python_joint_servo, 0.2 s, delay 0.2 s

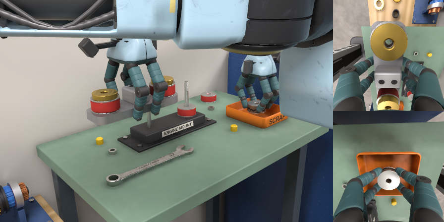R joints 107 59 -124 120 -92 69 60, 401 -230 39, 0 0 -100, -100 2 0, 25, tips 19 -20 131, 19 21 131, -19 23 131, -19 -22 131. L joints 95 59 -89 130 -85 92 71, 363 178 147, 0 0 -100, 100 0 0, 46, tips 18 30 130, 19 -32 131, -19 -32 131, -19 31 130. Torso joints 701. Base. Camera -119 495 346, 73 -59 -35, -64 -77 -4
right.servo_j([1.866, 1.029, -2.164, 2.101, -1.611, 1.205, 1.051])
right.gripper.move(0.025)
right.move_thumb(0.019, -0.020, 0.131)
right.move_index(0.019, 0.021, 0.131)
right.move_middle(-0.019, 0.023, 0.131)
right.move_ring(-0.019, -0.022, 0.131)
left.servo_j([1.653, 1.031, -1.551, 2.274, -1.487, 1.610, 1.242])
left.gripper.move(0.046)
left.move_thumb(0.018, 0.030, 0.130)
left.move_index(0.019, -0.032, 0.131)
left.move_middle(-0.019, -0.032, 0.131)
left.move_ring(-0.019, 0.031, 0.130)
torso.move(0.701)
base.move(0.000, 0.000, 0.000)

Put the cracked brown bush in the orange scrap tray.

right.servo_j([1.828, 1.016, -2.176, 2.087, -1.647, 1.169, 1.063])
right.gripper.move(0.011)
right.move_thumb(0.018, -0.008, 0.127)
right.move_index(0.020, 0.001, 0.124)
right.move_middle(-0.018, 0.002, 0.124)
right.move_ring(-0.018, -0.003, 0.124)
left.servo_j([1.657, 1.031, -1.547, 2.275, -1.482, 1.614, 1.244])
left.gripper.move(0.031)
left.move_thumb(0.019, -0.008, 0.112)
left.move_index(0.020, 0.025, 0.092)
left.move_middle(-0.018, 0.025, 0.092)
left.move_ring(-0.018, -0.024, 0.094)
